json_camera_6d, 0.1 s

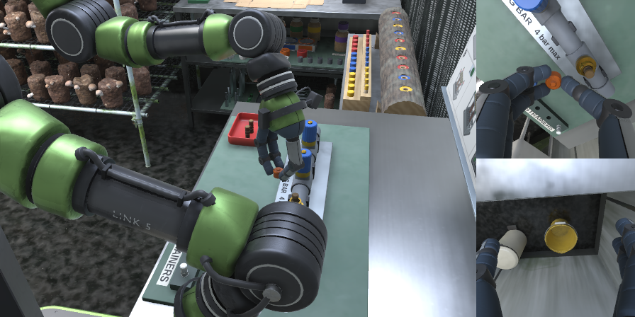R -20 262 548, 4 81 58, 98 9 -19, 126, tips 0 -75 146, 12 74 147, -12 74 147. L 73 19 794, 2 80 60, 53 50 -68, 10, tips 0 14 145, 12 -13 146, -12 -13 146. Base. Camera 617, -4 -81 -58
{"right": {"position": [-0.020, 0.262, 0.548], "rotation": [0.211, -0.576, 0.790, 0.977, 0.093, -0.194], "gripper": 0.126, "thumb": [0.000, -0.075, 0.146], "index": [0.012, 0.074, 0.147], "middle": [-0.012, 0.074, 0.147]}, "left": {"position": [0.073, 0.019, 0.794], "rotation": [0.849, -0.333, 0.410, 0.528, 0.504, -0.684], "gripper": 0.010, "thumb": [0.000, 0.014, 0.145], "index": [0.012, -0.013, 0.146], "middle": [-0.012, -0.013, 0.146]}, "base": [0.000, 0.000, 0.000]}

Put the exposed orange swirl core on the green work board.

{"right": {"position": [-0.021, 0.261, 0.548], "rotation": [0.211, -0.575, 0.791, 0.977, 0.092, -0.194], "gripper": 0.126, "thumb": [0.000, -0.075, 0.146], "index": [0.012, 0.074, 0.147], "middle": [-0.012, 0.074, 0.147]}, "left": {"position": [0.037, -0.004, 0.838], "rotation": [0.849, -0.331, 0.411, 0.528, 0.507, -0.681], "gripper": 0.000, "thumb": [0.000, 0.010, 0.144], "index": [0.012, -0.010, 0.145], "middle": [-0.012, -0.010, 0.145]}, "base": [0.000, 0.000, 0.000]}
